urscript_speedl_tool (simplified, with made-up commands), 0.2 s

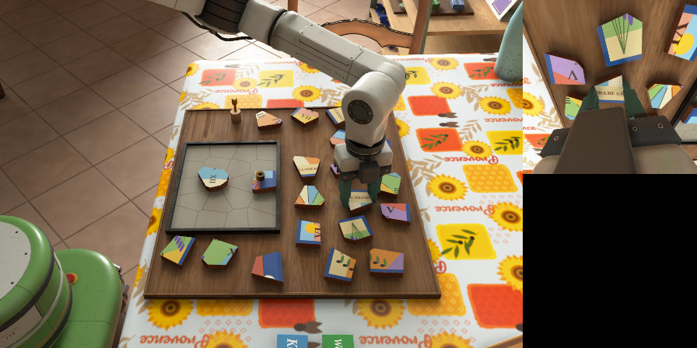R 156 731 722, 0 100 0, -98 0 -17, 45. Base. Camera 759, -3 68 74, 100 4 0

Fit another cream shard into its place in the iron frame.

speedl(in_tool([0.000, 0.000, -0.044, 0.00, 0.00, 0.00]), a=5)
rq_move(160)
set_base([0.000, 0.000, 0.00])
